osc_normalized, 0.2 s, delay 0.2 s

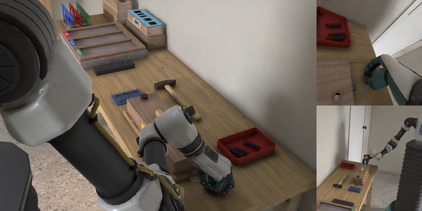R 297 -530 816, 0 0 -100, -35 -94 0, 16, tips 15 32 124, 25 62 125, 6 64 124, -10 40 61, -21 40 55. Base. Camera -341 -302 1504, 83 -11 -55, -12 -99 1

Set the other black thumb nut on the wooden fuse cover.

[0.007, -0.001, 0.147, 0.001, 0.000, 0.027, 0.97, -0.001, -0.020, 0.006, 0.003, 0.013, 0.002, 0.002, 0.010, 0.010, 0.001, 0.006, -0.010, -0.002, 0.005, -0.007, 0.000, 0.000, 0.000]
